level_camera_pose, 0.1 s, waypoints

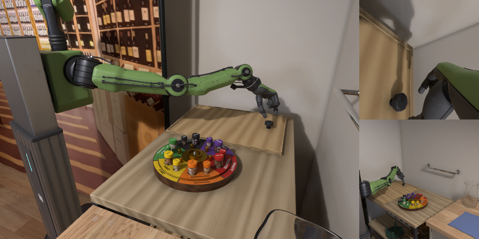R 391 364 923, 23 87 -44, 89 0 46, 33, tips 15 14 124, 15 79 125, 6 44 75, -10 40 66. Base. Camera 444, -1 38 92, 100 2 0
R598591481523587456589500546033t500500500i500500500m500500500r500500500 B500500500

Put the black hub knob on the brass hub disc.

R598593482523587455589500546033i499500500r500501500
